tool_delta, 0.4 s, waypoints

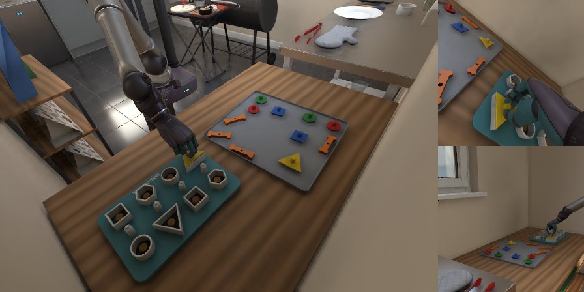R -130 488 453, 6 100 2, 77 -3 -64, 8, tips 15 33 124, 24 57 125, 5 54 124, -11 43 56, -22 42 51. Base. Camera 564, -5 72 69, 100 7 0

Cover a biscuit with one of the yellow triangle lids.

R500500505499500500492t501510497i499494498m500497498r500500500l501499500 B500500500
